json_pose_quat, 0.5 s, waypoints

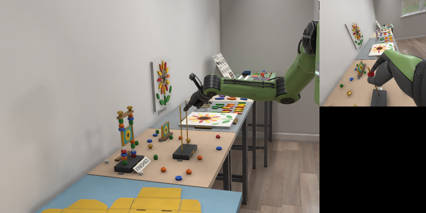R 510 -575 203, 68 -23 -69, -31 -95 1, 8, tips 15 31 124, 15 63 126, 7 44 65, -10 43 57. Base. Camera 401 894 554, 15 -96 -22, -99 -14 -6
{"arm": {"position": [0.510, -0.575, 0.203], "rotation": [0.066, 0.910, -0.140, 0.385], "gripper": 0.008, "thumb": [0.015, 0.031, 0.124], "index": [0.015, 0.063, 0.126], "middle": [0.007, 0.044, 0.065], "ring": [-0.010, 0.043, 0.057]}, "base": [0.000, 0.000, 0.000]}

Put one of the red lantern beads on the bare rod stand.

{"arm": {"position": [0.509, -0.577, 0.093], "rotation": [0.001, 0.920, 0.009, 0.392], "gripper": 0.000, "thumb": [0.016, 0.041, 0.122], "index": [0.016, 0.053, 0.123], "middle": [0.007, 0.045, 0.064], "ring": [-0.010, 0.042, 0.057]}}
